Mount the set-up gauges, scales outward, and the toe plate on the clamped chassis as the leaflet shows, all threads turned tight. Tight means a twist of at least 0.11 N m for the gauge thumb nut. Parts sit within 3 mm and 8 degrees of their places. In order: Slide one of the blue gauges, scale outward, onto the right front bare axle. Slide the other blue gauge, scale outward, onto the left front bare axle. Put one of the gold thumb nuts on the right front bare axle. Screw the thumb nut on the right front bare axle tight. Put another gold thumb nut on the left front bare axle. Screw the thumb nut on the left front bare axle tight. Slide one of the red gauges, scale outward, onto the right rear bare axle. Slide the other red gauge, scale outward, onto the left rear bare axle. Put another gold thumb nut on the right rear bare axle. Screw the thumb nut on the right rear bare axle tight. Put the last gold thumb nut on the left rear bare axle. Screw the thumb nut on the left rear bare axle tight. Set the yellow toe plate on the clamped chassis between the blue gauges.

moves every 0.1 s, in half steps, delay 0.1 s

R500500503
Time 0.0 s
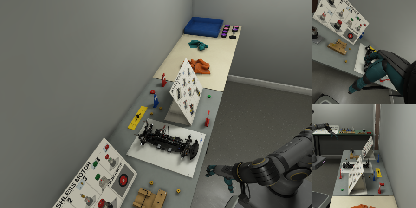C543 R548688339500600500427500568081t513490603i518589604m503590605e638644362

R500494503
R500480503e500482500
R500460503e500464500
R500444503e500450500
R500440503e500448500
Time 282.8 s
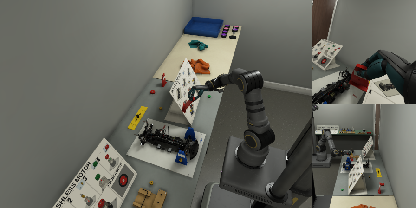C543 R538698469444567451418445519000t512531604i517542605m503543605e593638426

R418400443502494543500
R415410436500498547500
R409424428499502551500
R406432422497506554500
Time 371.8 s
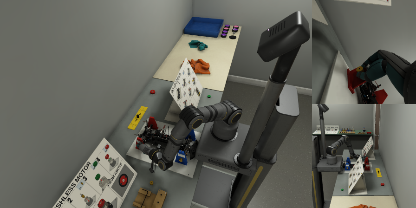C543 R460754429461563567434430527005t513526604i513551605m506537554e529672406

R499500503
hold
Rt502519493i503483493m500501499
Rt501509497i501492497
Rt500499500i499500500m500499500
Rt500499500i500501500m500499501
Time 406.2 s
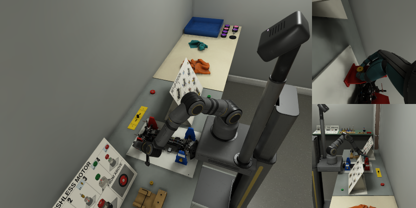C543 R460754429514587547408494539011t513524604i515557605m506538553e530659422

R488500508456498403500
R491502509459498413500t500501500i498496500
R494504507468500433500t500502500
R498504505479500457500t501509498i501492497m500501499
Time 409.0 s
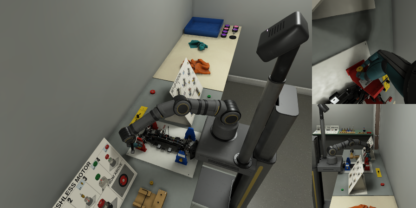C543 R459754430565572524424558531007t513526604i513553605m506536562e520676434

R509492496527500562500
R512490492539500588500t502520492i502480492m500500497e562388435
R514494491543500606500i500480492
R514496491547498613500m500500497
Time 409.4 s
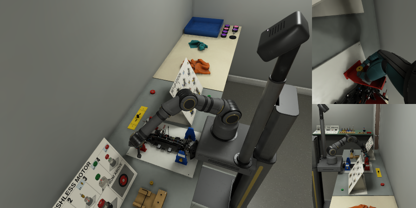C543 R459754429528587542409510540005t512527604i514552605m506537558e528660425

R514500493543496610500t504520492
R512506492539496601500
R509510496535494588500i495480490m500500498
R506510499528496569500t504515495i495481492
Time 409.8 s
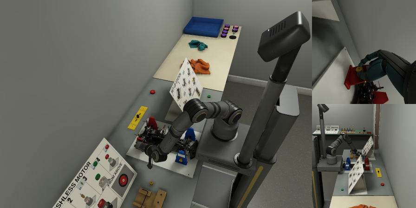C543 R460754428481577560419452535001t511529603i522548604m506537556e533662409

R500504504514496533500t503504499i496497499m500500499
R493498503497498495500t502498501i499505502m500500501
R488494508482500458500t502497500i500506501
R488492508472500436500t502497500i502506501
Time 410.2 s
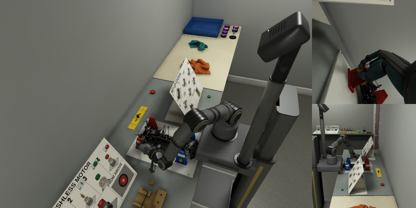C543 R460754428468569565427438530003t510527604i521548605m506537555e533670402

R486490509467500421500t501498500i501506501
R487492506462500412500t501495501i499506501m500500502
R486492507459500404500t501495500i497504500m500500503
R486496507455498400500t501502501i494502500m499500506
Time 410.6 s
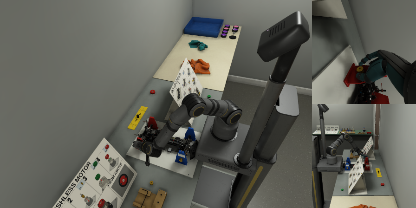C543 R460754429508586550409486539012t512522604i522557606m506536557e532659415

R488500508456498403500t500505500i491499499
R491504509459498413500
R494506507468498433500t500504500i496497500
R498504505479498455500t500499500i499496500
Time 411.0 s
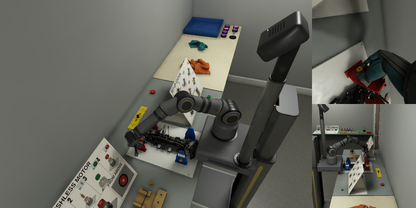C543 R459754429556578528418546535009t513525604i513557605m505536562e523668431

R502498504496498491500i500495500
R506494499510500526500t500504499i500496499e518448505
R509490496527500562500t501514496i502488496m500500498
R512490492538500588500t502521492i503481492m500500497
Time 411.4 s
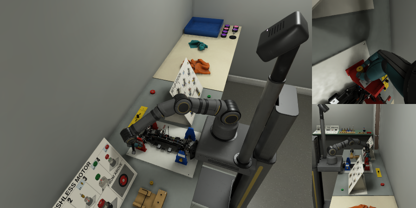C543 R459754430558577528419548534007t513526604i513554605m505536562e521674433

R514492491543500606500t503521492i504480492
R514496491545498614500t503521492i504480492m500500497
R512500492543498610500
R510506493541496600500i499480491m501500497
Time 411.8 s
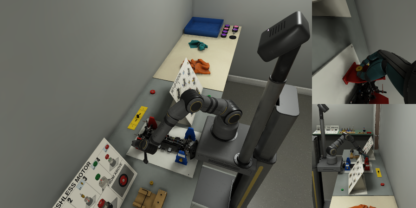C543 R460753429505586551410482539004t512528604i519552605m505537558e530658421

R507510497535496588500t504521492
R506512499530496572500
R503508501520498546500t505521492m500500498
R499506503510498522500
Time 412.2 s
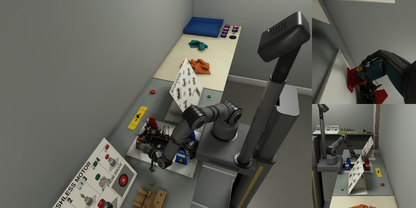C543 R461754429464566566431434529004t512528604i518552605m506537556e532669405

Rt506521492m500500498
hold
hold
R493500503496500486500t503511497i498488496
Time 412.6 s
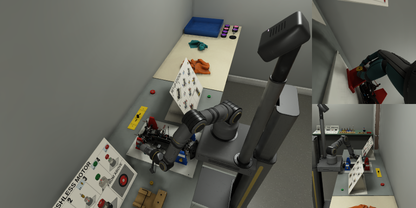C543 R461754429461562568435429527004t512528604i518552605m506537554e531672403

R490498502488500470500t499500500i500499500m500500501
R486496504480500449500t500499500i501501500
R486494504473500433500t500499500i501502500
R487492506467500421500t501499500i501502500
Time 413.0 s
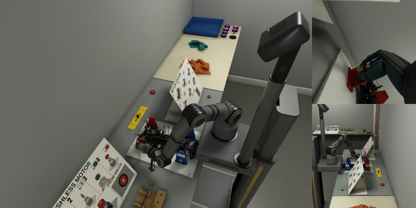C543 R460754429475574562422446532008t511525604i518554605m506537554e532667407

R487490506462500412500t501498500i501502500
R486492507459500404500t501497499i501502500
R486496507456500399500t501503500i497501500m499500508
R488502508456498403500i494499500
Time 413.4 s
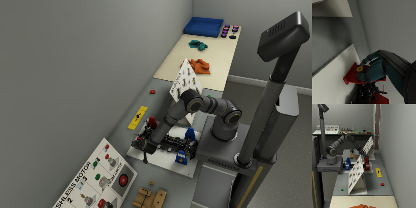C543 R459754429528587541409511539010t512523604i518557605m505536556e528660426

R491504509459498413500
R494504507468498433500t500499500i497496500
R499504507479500455500t500501500i499499500
R504500503495500489500t501507498i501494498m500500499
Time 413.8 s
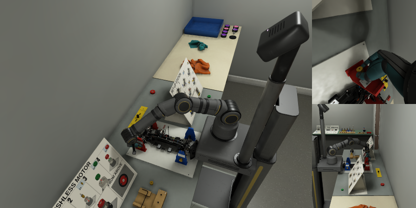C543 R459754429564573525423556532008t513525605i513555606m505536562e520676434

R507496501511500523500t501516495i502486495m500500497
R510492498529500561500t502523491i503479491
R513492494539500588500m500500497e561388438
R514494491543500606500m500500497
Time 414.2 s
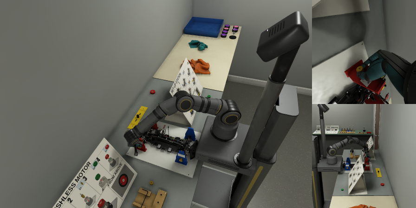C543 R459754429548582533414535537005t513528604i513552605m505537560e523669433

R514498491544498612500
R513502494542498608500m500500497
R511506495541498600500
R508506498535498588500
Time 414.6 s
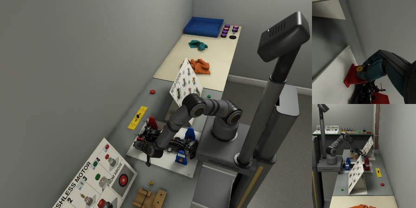C543 R460754429486580558416459536005t512527604i513552604m505537556e533662410

R506508499529498570500t503517494i503486495m500500499
R501504502514498533500t501506499i501495499
R496498502497500495500t500499500i500501500m500500501
R491494504484500457500t500499500
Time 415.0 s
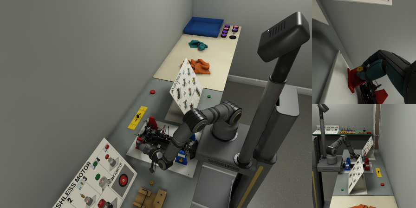C543 R460754429464566566431434529006t512526604i513553605m505537555e532671402

R489492505474502435500t501499500i500502500
R487492506467502421500t501499500i500502500
R487492506462500412500t500495499i500505500m500500501
R487494506459498404500t500494499m500500502
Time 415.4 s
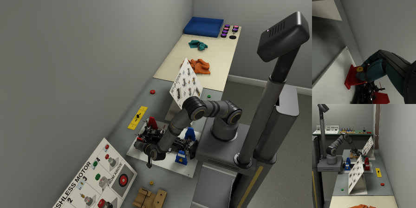C543 R460754429496584554412471538010t513523605i513555605m505537556e533661412

R488498508456498399500t500503500i499499501m500500506
R488502508456498403500t501504501i500497501
R491504509461498412500i500496500
R494504507468498433500t500501500
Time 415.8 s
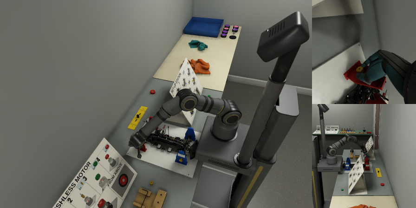C543 R459754429546582533413534537010t513524605i513556606m505536561e526663429

R498504505479500455500t500507498i501492498
R504500503496500491500t501514495i502485495m500500498
R506496499511500523500t502521492i503479492m500500497
R510492498527500562500t502521492i503479492
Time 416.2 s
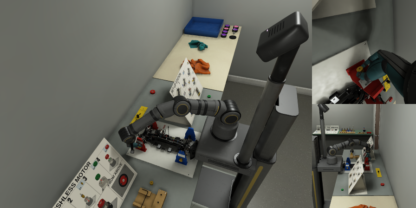C543 R459754430563573525423555532005t513527604i513553605m505537561e520677434

R513492494538500588500i504479491m500500497e562388435
R514494493544500607500e567414398
R516496492546500611500i504480492m500500497
R514502493544498607500
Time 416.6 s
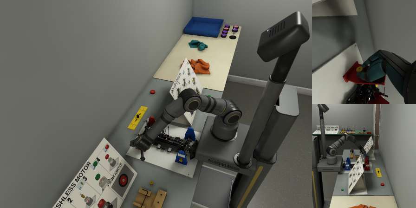C543 R460754429512587548409491540005t512527604i513552605m505537557e531659419

R511506495541496600500
R510508498535496588500t503520492m500500498
R506508499528496569500t503515495i503485494
R501504502513498532500t501505499i501495499m500500499
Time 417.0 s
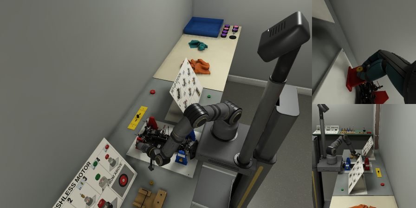C543 R460754429471571564425441532005t512527604i513552605m505537555e533665405

R495500503498500492500t500499500i499500500m500500501
R491494504483502459500t500499500i499501500
R489492505474502437500t501499500i500501500
R487492506468500422500t500498500i500502500
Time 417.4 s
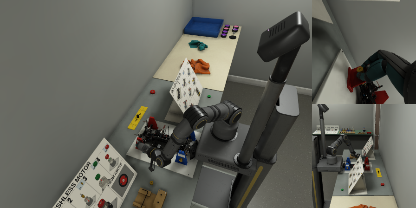C543 R460754429475574562422446533008t512525604i513554605m505537555e533667404

R486492504462498412500t500495500i500505500m500500502
R487494506458498403500t500494500
R486496507456498399500t501503500i500496500m500500506
R488500508456498403500t501504500i500496499
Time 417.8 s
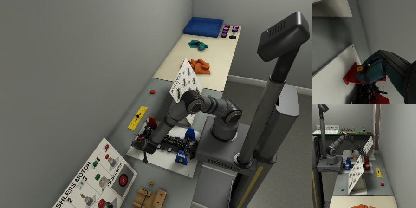C543 R460754429521587544408502539015t512520604i513558606m505537557e531659420

R491504509461498412500t501512498i501489497m500500502
R494506507468500433500t500503500i500497500m500500502
R498504505479500455500t500503499i500496499m500500501
R504500503496500491500t501511496i502488496m500500498
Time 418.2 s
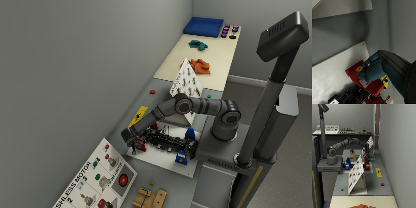C543 R459754429562574525422554533007t513525604i513553605m505536562e521673433

R509496500511498523500t502520493i504480492e518450505
R512492497527500562500t502520493i504480492m500500497
R513492494538500588500m500500497
R515496489544500607500i499480491
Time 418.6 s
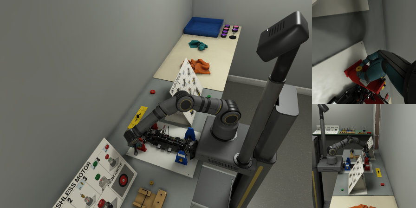C543 R459753430548582532414536537004t513527604i521552605m505536559e523669433

R515500490546498611500t503519493i494481491m500500497
R513506494544496607500i492488494
R509510500541496600500t504509496i495500500m500500497
R509510509536496589500i498497499
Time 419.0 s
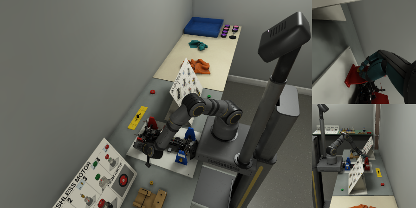C543 R460754427486580558416459535000t507531602i516541601m505537555e532662411

R506508513528498573500t508511497i499496498m500501498
R505506515518498547500
Rt508510497i500498499
R501502517503502507500t508508498i500501500
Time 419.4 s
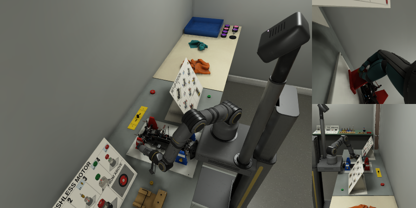C543 R460755427460563567434430527000t506530602i515540601m505537553e531672403

Rt507505499i499503501
Rt507504499m500500499
R500500518t505504500i499502501
Rt501502500i500501500m500501500
Rt498501499m500500501
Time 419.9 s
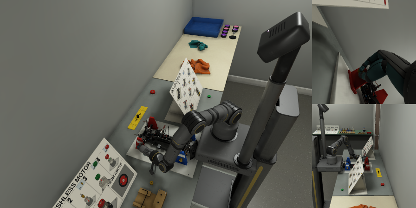C543 R460755427460562567435429527000t508528603i516540601m505538553e531673402

Rt499500499
Rt500499499i500503501
Rt500499500i500505502
Rt501495500i499511503m500500501
Rt503491501i498521505m500499504
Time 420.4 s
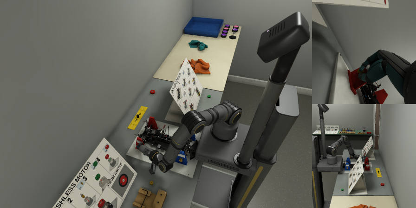C543 R460754428460562567435429527000t507526602i516539599m505538554e531673403

Rt504491502i497527506m500500505
Rt504495501i496531506m500500505
Ri495534505m500500505
Rt502500500i494537504
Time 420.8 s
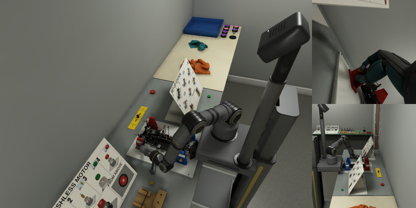C543 R461755427461563567434430527011t511517604i516544600m505537559e531673402

Ri493539503
Ri492541502
Ri492544500
Ri492545498
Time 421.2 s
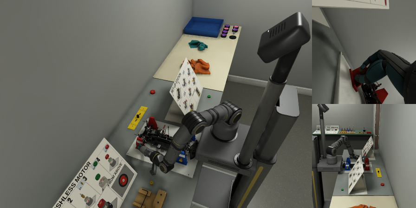C543 R461756426461563567434430527013t513517604i514548602m505537562e532673402

Ri492546497
Ri492546497
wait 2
R492490521i493546497
R493492519
R496496511
R496500506
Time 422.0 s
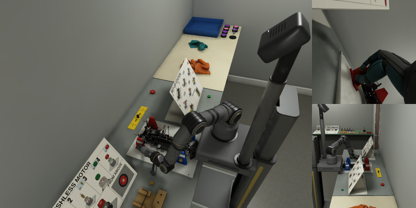C543 R461756426461563567434430527014t513517604i514550603m505537562e532673402

R495500504i494544496
R494498505t500499500i495542495
R492494506i496540494
hold
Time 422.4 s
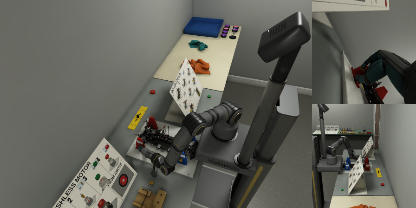C543 R462757425461563567434430528018t513517604i512558605m505537562e531675401

Ri501494501
Ri503474505
Ri504473505
Ri502484501
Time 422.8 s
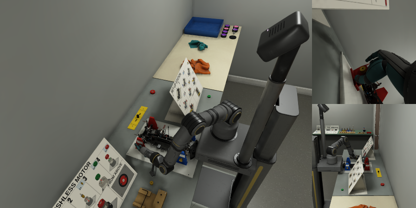C543 R461757426461562568435429527029t513516604i510579604m505537562e531675401

Ri501493500
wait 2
Ri500499500
R498498505
R498496510
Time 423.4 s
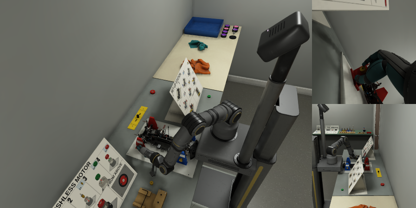C543 R461757425461562568435429527021t513516604i512563605m505537562e531675401

R496492515
R496490520
R496490520
R498492514
